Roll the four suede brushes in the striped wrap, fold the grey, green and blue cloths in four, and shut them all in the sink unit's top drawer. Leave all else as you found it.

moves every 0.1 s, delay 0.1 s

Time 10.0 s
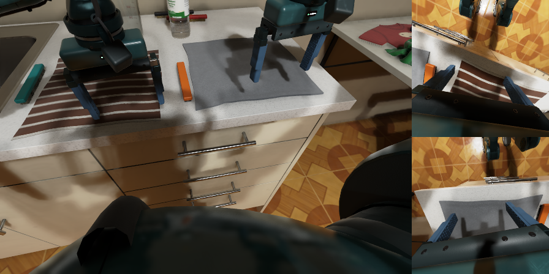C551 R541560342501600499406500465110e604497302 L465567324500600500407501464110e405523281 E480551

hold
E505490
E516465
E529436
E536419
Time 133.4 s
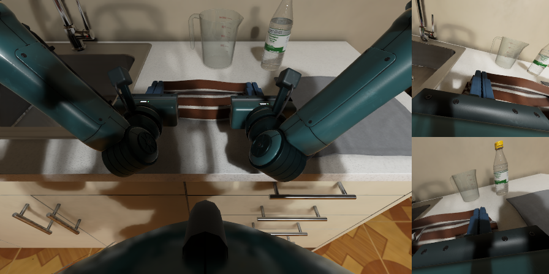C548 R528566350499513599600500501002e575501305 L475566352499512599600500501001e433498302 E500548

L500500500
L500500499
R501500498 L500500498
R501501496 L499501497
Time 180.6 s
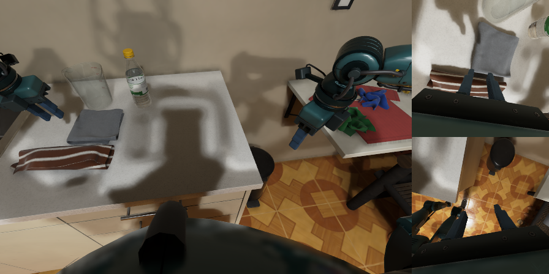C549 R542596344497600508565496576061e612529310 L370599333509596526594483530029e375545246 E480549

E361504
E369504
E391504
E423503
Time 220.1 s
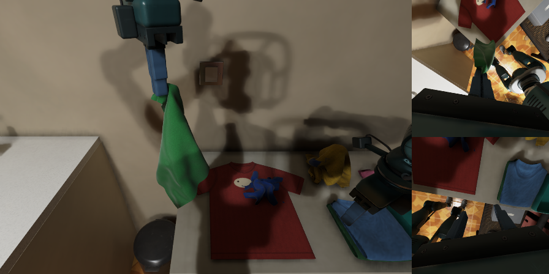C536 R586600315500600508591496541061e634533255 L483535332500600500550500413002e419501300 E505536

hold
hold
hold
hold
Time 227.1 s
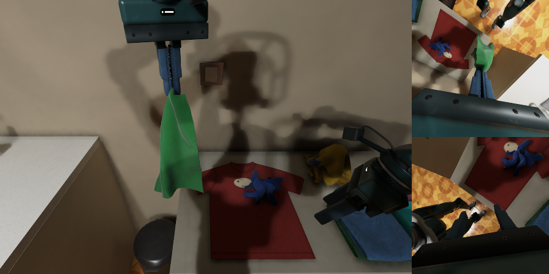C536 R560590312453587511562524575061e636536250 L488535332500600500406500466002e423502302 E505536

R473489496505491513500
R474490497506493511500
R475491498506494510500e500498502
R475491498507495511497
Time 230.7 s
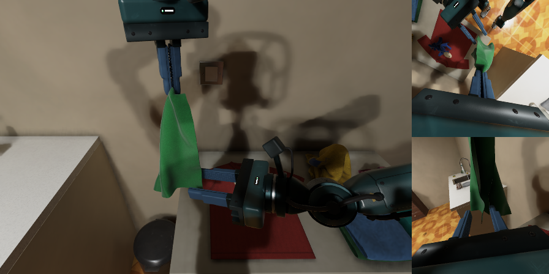C536 R497575316407521532532500595041e613528288 L488535332500600500406500466002e423501302 E505536

hold
R499501500500500500497
R498502500500500500493
R498502501500500500495
R498502501500500500496
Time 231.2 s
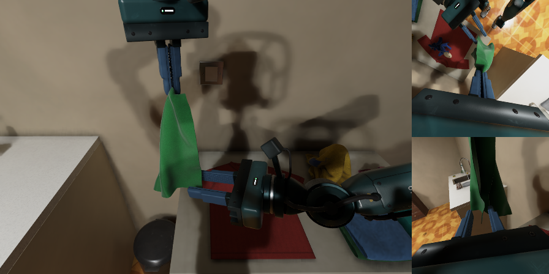C536 R496576316407521532532500595033e613528288 L488535332500600500406500466002e423501302 E505536

R498502500
R499502500
hold
R500501500
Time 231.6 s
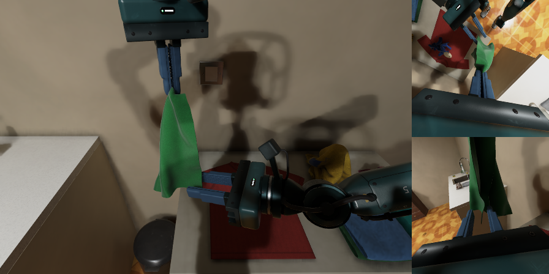C536 R496577316407521532532500595030e612529289 L488535332500600500406500466002e423501302 E505536

hold
hold
R500500500500500500493
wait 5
R500500500500500500493
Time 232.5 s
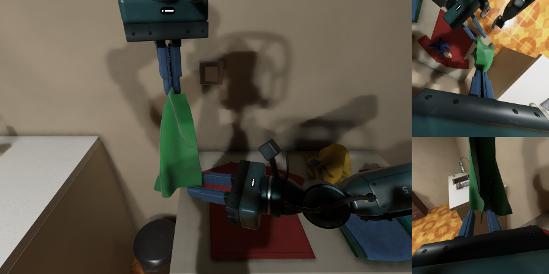C536 R496577316407521532532500595023e612529289 L488535332500600500406500466002e423501302 E505536

R500500500500500500493
R500500500500500500493
R500500500500500500494
R500500500500500500496
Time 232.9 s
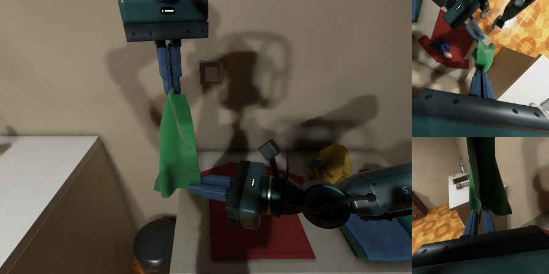C536 R496577316407521532532500595009e612529289 L488535332500600500406500466002e423501302 E505536

R500500500500500500497
R500500500500500500497
hold
hold
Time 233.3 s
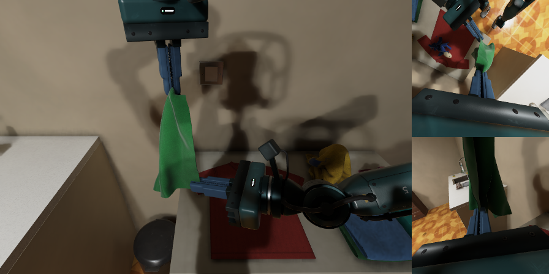C536 R496577316407521532532500595002e612529289 L488535332500600500406500466002e423501302 E505536

R500500500500500500497
hold
hold
R503500500499499497504 L499502499500497499500
R508500500499498495500 L498504498500493498500
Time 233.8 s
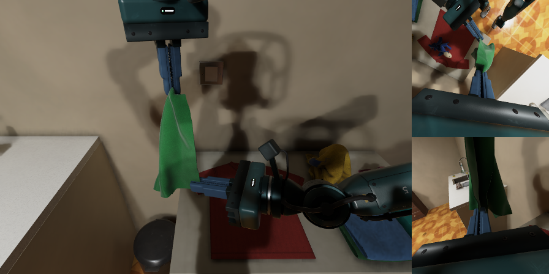C536 R496577316407521531532500595002e612528288 L488535332500600500406500465002e422502302 E505536

R511500501498498493500 L497505497499489498500
R512500501497497491500 L497506497499487498500e491499496
R514500502497496490500 L496507496499486497500
R516500502497496490500 L496507495499485496500
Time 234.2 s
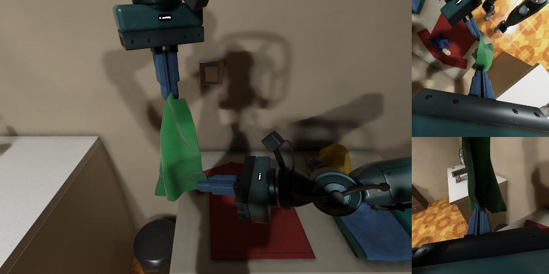C536 R502577317410535526527500596002e616525283 L486538330504600499415503447002e418502301 E505536

R517500502497496489500 L496508496499484496500
R517499501497495488500 L496509496499483497500
R516499501497495487500 L495509496499483497500
R515499502497496487500 L495509496499483496500
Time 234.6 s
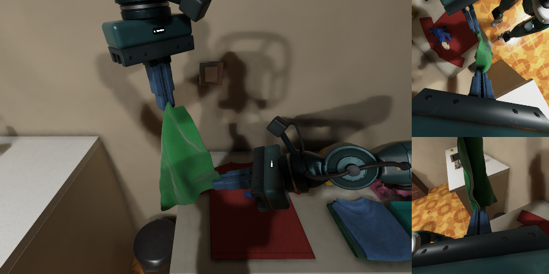C536 R509577318417552518521499598002e620524278 L484542328510600500432507427002e413504299 E505536

R514498501497496488500 L495509496498484496500
R513496501497496488500 L495509496498485497500e489501493
R512494501498495487500 L496510495498485497500
R511491502498495486500 L495510495498484497500
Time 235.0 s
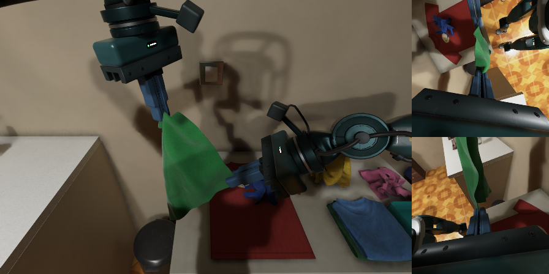C536 R515576318426566511515500599002e619519277 L483545327515599500450507414002e407505296 E505536

R510487503498495485500 L494512495497483497500
R510484504499495484500 L494513495496483496500
R511481504499496484500 L495513495496484496500
R510480504499496484500 L495513495497484497500
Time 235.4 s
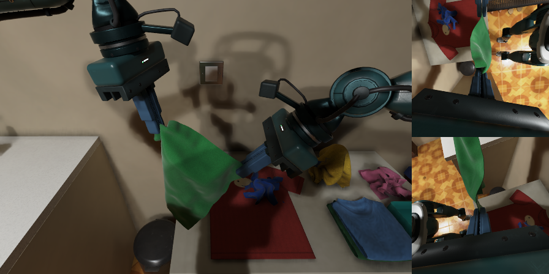C536 R521568320445583505507499600002e614510278 L480552324521598499476504403002e402508294 E505536

R509480503499496485500 L495512495497485497500
R508482503499496487500 L495511496497487497500
R507485503499496490500 L496509497498490498500
R505489503499497492500 L498506497498493498500e494500495
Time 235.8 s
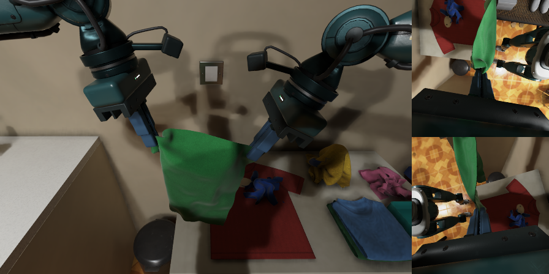C536 R524561321461592501502499600002e607502279 L478556322525597500495501400002e397510291 E505536

R503494501 L499503498499496499500
hold
hold
hold
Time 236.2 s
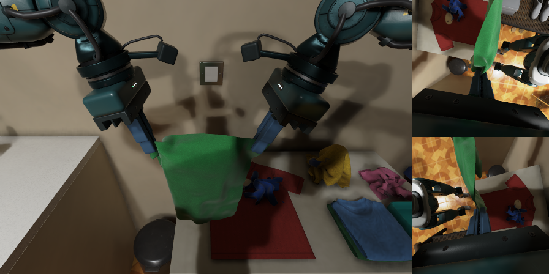C536 R525559322466594500500500600002e606501279 L478558322526597500500500400002e396510290 E505536

hold
hold
hold
hold
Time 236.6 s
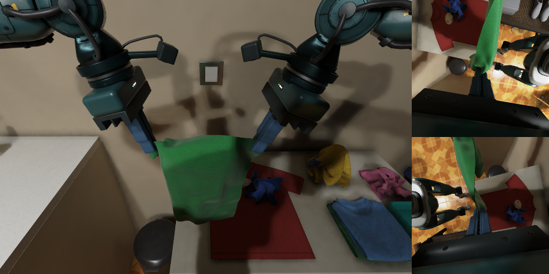C536 R525559322466594500500500600002e606501279 L478558322526597500500500400002e396510290 E505536

hold
hold
hold
hold
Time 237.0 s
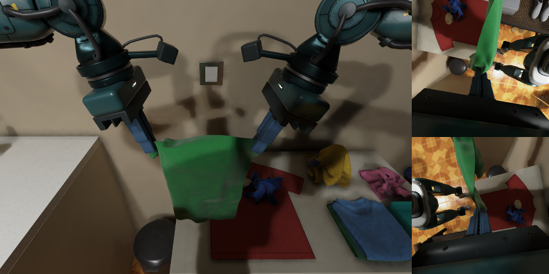C536 R525559322466594500500500600002e606501279 L478558322526597500500500400002e396510290 E505536

hold
hold
hold
hold
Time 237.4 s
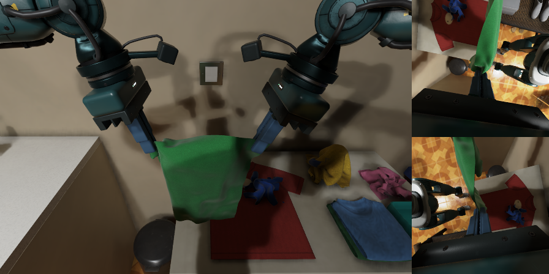C536 R525559322466594500500500600002e606501279 L478558322526597500500500400002e396510290 E505536

hold
hold
hold
hold
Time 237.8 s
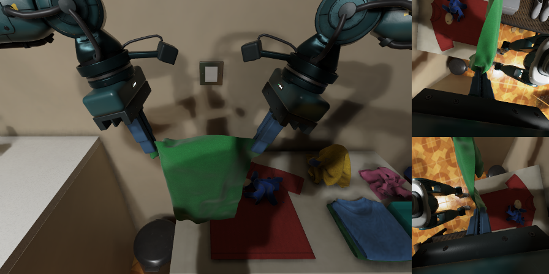C536 R525559322466594500500500600002e606501279 L478558322526597500500500400002e396510290 E505536

hold
hold
hold
R500501500497500498500 L500501501503499502500
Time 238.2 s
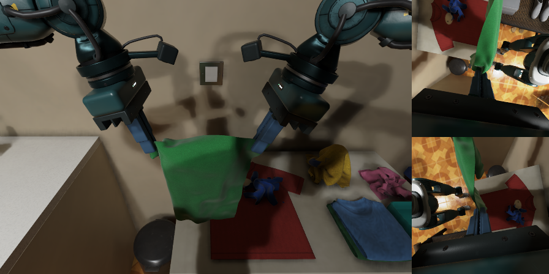C536 R525559322466594499500501600002e606501279 L478558322525597501500501400002e396510290 E505536

R500502500493500496500 L500502501507499504500
R500503500491499495500 L500503500510499506500
R500504500490499495500 L499504500512499507500
R500504500490499494500 L499504500512499507500
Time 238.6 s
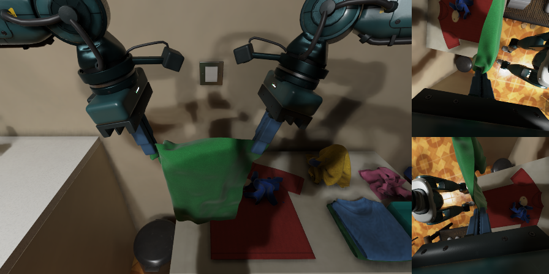C536 R525560322472595488500513599002e601501284 L478559322517598514501514401002e398507290 E505536

R501504500490499493500 L500504500510499508500
R501504500493499493500 L500504500507499509500
R501505500496498492500 L499504500505498509500
R500505500497498490500 L499504500503497511500
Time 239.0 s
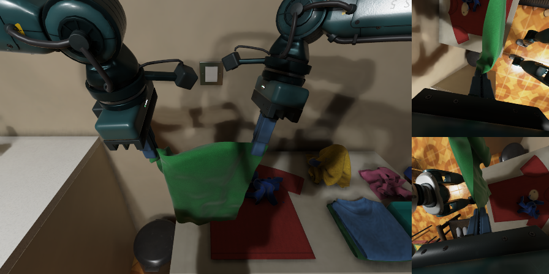C536 R525562322484596477500523597002e594501288 L478561322504597526500526403002e403502291 E505536

R500505500498498489500 L499504500502497512500
R500505500499497490500 L500504500502497511500
R500503500499497492500 L500503500501497508500
R500501500 L500501500501498504500
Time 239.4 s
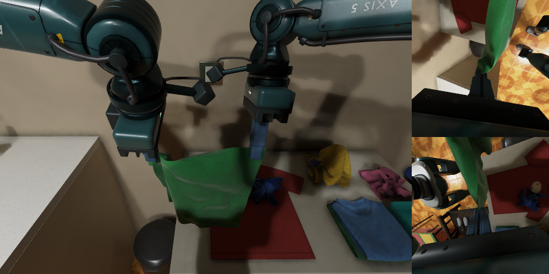C536 R525564322499597474500526597002e586499291 L477562322487595527500528404002e412498294 E505536

R500500500500500499500
hold
R500500500
hold
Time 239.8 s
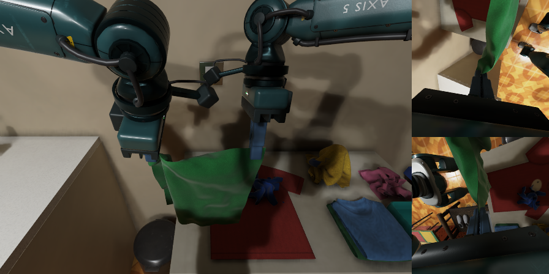C536 R526564322500597474500526597002e585499291 L478563322486595528501528404002e413497294 E505536

hold
hold
hold
hold
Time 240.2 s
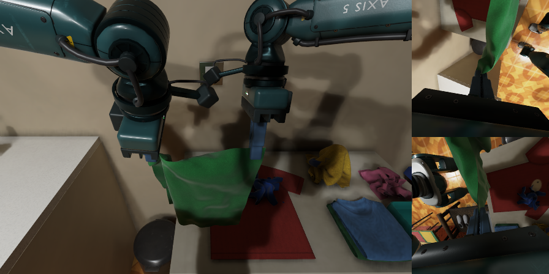C536 R526564322500597474500526597002e585499291 L478563322486595528501528404002e413497294 E505536

hold
hold
hold
R498497500501500500500 L499501500499501497500
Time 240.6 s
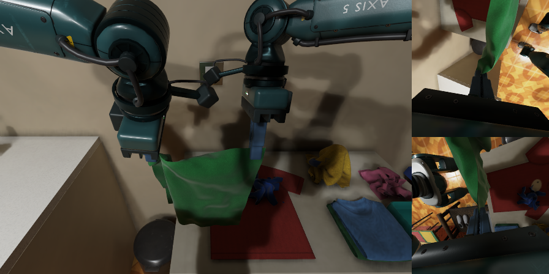C536 R525564322500597474500526597002e585499291 L477563322487595528500528404002e413497294 E505536

R497494500502500499500 L498503500498502493500e485507495
R495492500503500499500 L497504500497503490500
R494490500503500499500e494491495 L496503500497503488500
R494488500504500499500 L496504500497503487500
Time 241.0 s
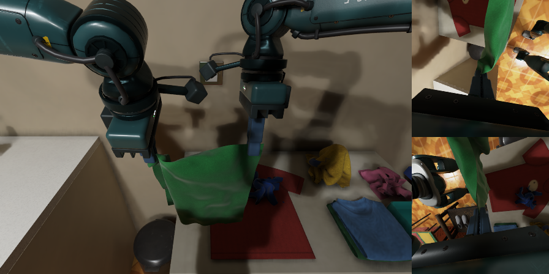C536 R523560322501598479500521598002e584496290 L476564322504597524501524403002e404502291 E505536

R493488500504500499500 L496504500497503486500
R493487500505499499500 L496504500496503484500
R493487500505499499500 L496504500496504484500
R492487499504500499500 L497504500497504484500
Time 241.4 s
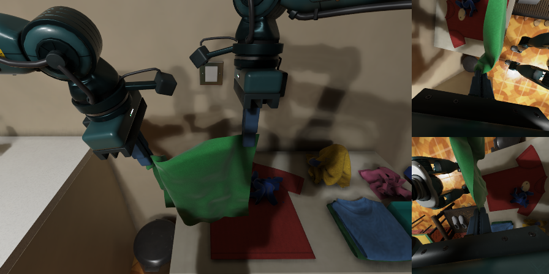C536 R520554322503599487500514599002e581493287 L474566322528594518500519402002e391513286 E505536

R492487500504500499500 L499504500497503483500
R492488500505500498500 L500504499496502484500
R492489500504500498500 L501504499496502485500
R493489500504500498500 L502504500497502485500
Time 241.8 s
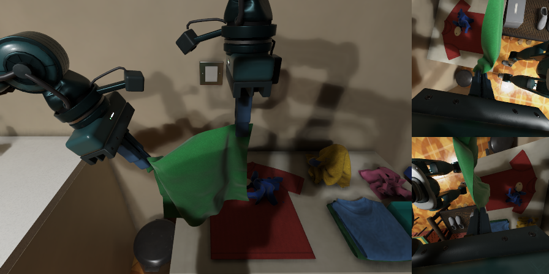C536 R517549322505600492500508600002e578489286 L474567322548587513501514401002e382524280 E505536

R493490500504500497500 L503504500497502484500
R491491500504500496500 L504504499497502483500
R490490500504500496500 L504505500497502483500e491515488
R490490500504500496500 L504505500497501482500
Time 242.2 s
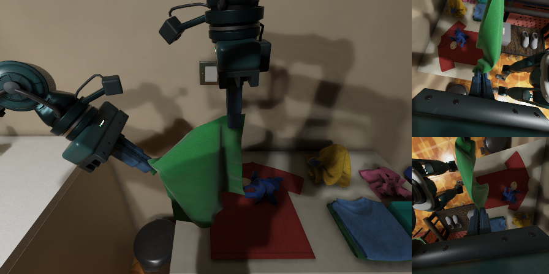C536 R513545322510599498500501600002e572486284 L476569322568573508500510400002e377532275 E505536

R491491500504500496500 L505505500497501482500
R491491500504500495500 L505505500496501483500
R490491500504500495500 L504505500496501483500
R491491500503500495500e482494494 L503504500497501484500
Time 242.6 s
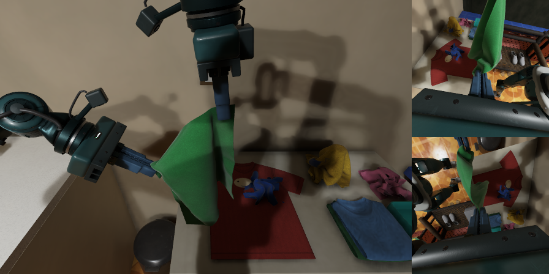C536 R509541322517598504500496600002e565484282 L478572322585552503501504400002e375539271 E505536

R491492500503500495500e482494493 L503504500498501485500
R492493500503500496500 L503504500498500486500
R494494500503500497500 L502503500498500487500
R495495500502500497500 L502502500498501490500
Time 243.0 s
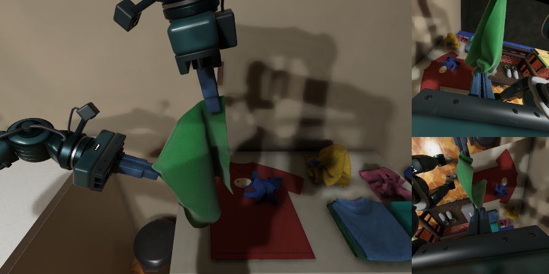C536 R505538322524597509500491600002e558482280 L479573322595533501501501400002e374544269 E505536

R496496500502500497500 L502502500499501493500
L501501500500500496500
R499499500
hold
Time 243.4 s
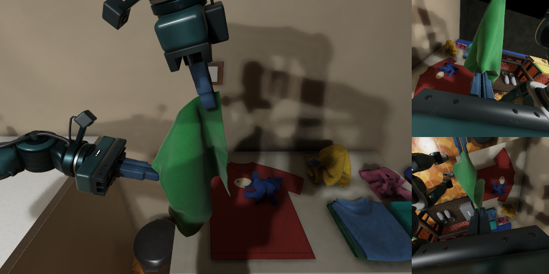C536 R504536322526596510500489599002e556482279 L479574322597526501500501400002e374545270 E505536

hold
L500500500499500500538
hold
hold
